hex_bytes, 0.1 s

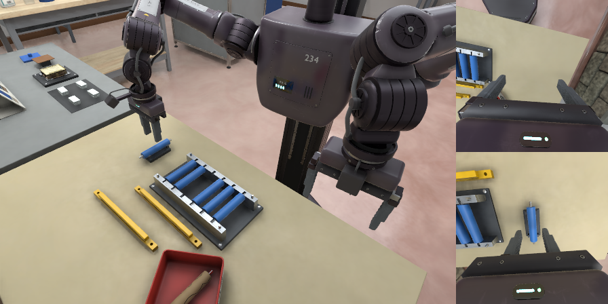R -222 488 631, 0 100 -1, -74 1 67, 42. L 205 385 293, 0 100 0, 81 0 -58, 110. Base. Camera 570, 1 66 75, 100 -1 0

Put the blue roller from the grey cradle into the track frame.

7FC8078418008008009D27FA802803800800800000800800800
